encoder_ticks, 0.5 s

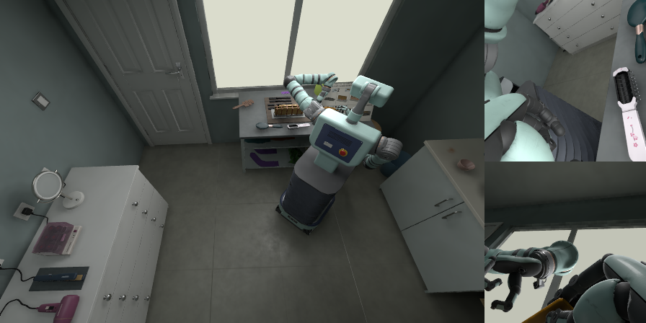R joints 32 4 -37 95 -57 42 81, 386 165 941, -9 99 -10, 22 12 97, 0, tips 13 33 104, 19 43 106, 3 45 104. L joints 66 86 -45 123 -103 140 9, 319 294 952, -2 -6 -100, 100 7 -2, 18, tips 14 -18 91, 14 -61 92, 5 -37 62. Torso joints 178. Base. Camera -944 -110 1996, 41 40 -82, 66 -75 -4
2411,2096,1624,3131,1403,2530,2970,0,13,33,104,19,43,106,3,45,104,2795,3030,1534,3445,875,3641,2148,18,14,-18,91,14,-61,92,5,-37,62,178,0,0,2048

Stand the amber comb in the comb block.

2411,2095,1623,3131,1402,2529,2970,0,15,44,100,18,36,103,3,41,102,2794,3031,1534,3445,876,3640,2146,18,14,-18,91,13,-60,92,6,-36,62,178,-3,4,2111
